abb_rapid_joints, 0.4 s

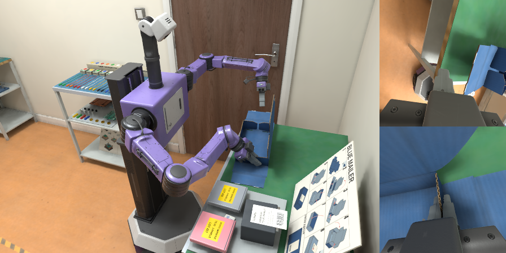R joints 75 33 91 115 -121 -83 115, 529 -6 803, 65 23 -72, 7 -97 -24, 7. L joints 84 91 98 102 -37 -91 42, 464 411 866, 17 -45 -88, 7 -88 47, 0. Torso joints 623. Base. Camera 674 -981 1641, -36 75 -55, 92 39 -7
T_ROB_R: MoveAbsJ [74.6,33.4,90.7,115.3,-121.5,-83.3,115.1], vmax, fine, tool0;
T_ROB_R: g_MoveTo 6.8;
T_ROB_L: MoveAbsJ [84.0,91.1,97.6,101.6,-37.4,-91.5,41.9], vmax, fine, tool0;
T_ROB_L: g_MoveTo 0.0;
Set_torso [623.1];
Set_base [0.0,0.0,0.0];

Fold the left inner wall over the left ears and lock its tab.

T_ROB_R: MoveAbsJ [74.5,33.7,90.7,115.5,-122.2,-82.7,115.0], vmax, fine, tool0;
T_ROB_R: g_MoveTo 0.0;
T_ROB_L: MoveAbsJ [81.5,89.3,94.0,106.1,-43.9,-81.0,41.2], vmax, fine, tool0;
T_ROB_L: g_MoveTo 56.3;
